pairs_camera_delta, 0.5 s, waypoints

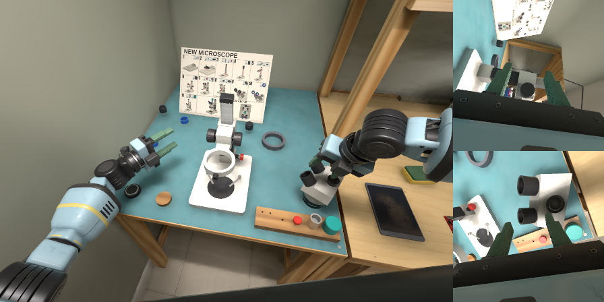R 270 48 581, -10 38 92, 88 46 -10, 56. L -186 -43 705, 70 -54 46, -1 -66 -75, 56. Base. Head -6 47. Camera 648, 0 -68 -73

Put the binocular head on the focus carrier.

R: position x=+41 y=+23 z=-4 rotation rx=+1.3 ry=+1.7 rz=-19.0 | L: position x=+0 y=+0 z=+0 | base forward=+0 left=+0 turn_left=+0.0
